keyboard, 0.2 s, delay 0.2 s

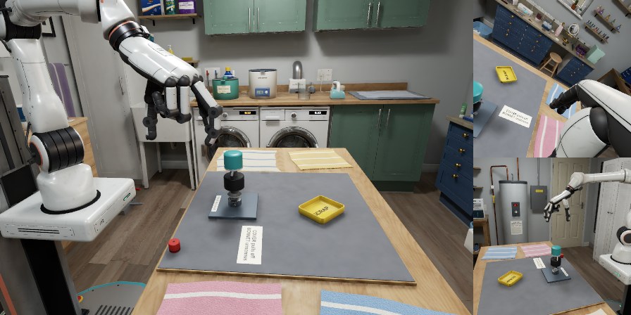R -124 161 583, -1 100 0, 96 1 -29, 121, tips 22 -3 178, 33 140 180, 9 139 178, -14 57 93, -30 55 84. Camera 1331, -1 35 94, 100 3 0

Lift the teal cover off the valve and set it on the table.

> d21 f16 w39 e2 z4
